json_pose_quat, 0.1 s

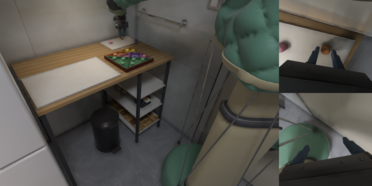R 23 -272 448, 40 -1 -92, -4 -100 -1, 110. L 913 604 886, 0 0 -100, 65 -76 0, 40. Base. Camera -589 511 1405, 79 -5 -62, -3 -100 4
{"right": {"position": [0.023, -0.272, 0.448], "rotation": [0.001, -0.979, 0.021, -0.203], "gripper": 0.110}, "left": {"position": [0.913, 0.604, 0.886], "rotation": [0.001, -0.938, -0.347, 0.000], "gripper": 0.040}, "base": [0.000, 0.000, 0.000]}

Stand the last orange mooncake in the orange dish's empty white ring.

{"left": {"gripper": 0.031}}
